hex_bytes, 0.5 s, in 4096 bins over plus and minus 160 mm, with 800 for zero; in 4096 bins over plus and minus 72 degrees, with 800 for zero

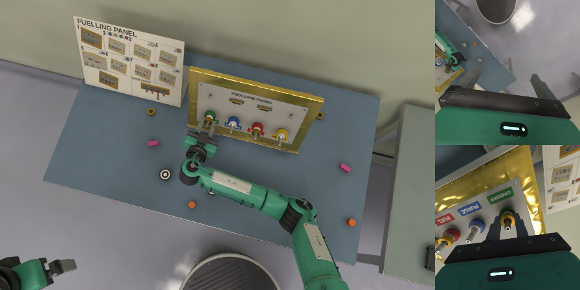R -36 1145 391, 25 31 92, -93 -19 32, 30. L -339 690 -80, 0 100 0, -90 0 -43, 110. Base. Camera 1324, 0 97 26, 100 0 0

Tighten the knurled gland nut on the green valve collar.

7FE8027FC7F7808C80FFF800809801800800800000800800800
